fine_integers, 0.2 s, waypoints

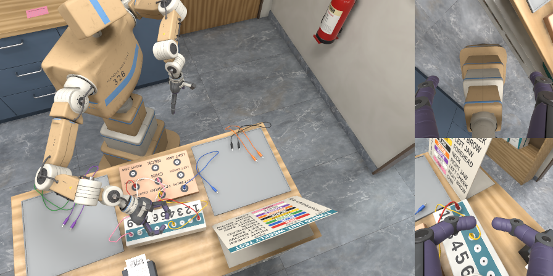R 494 -582 227, 78 -2 -63, -2 -100 0, 19, tips 0 -18 130, 0 18 131. L 346 -19 188, 0 0 -100, 0 -100 0, 126, tips 0 75 146, 0 -74 147. Base. Camera 661 -780 1310, -10 47 -88, 96 27 3
49366,-58189,22684,28259,-338,13520,1894,0,-1779,13036,0,1775,13053,34603,-1907,18781,-31401,8,-2,12610,0,7456,14602,0,-7403,14656,0,0,0

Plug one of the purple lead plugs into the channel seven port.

49357,-58152,22691,28259,-326,13503,1904,0,-1773,13035,0,1752,13040,34643,-1865,18764,-31408,6,16,12610,0,7456,14602,0,-7403,14656,1305,1143,-579
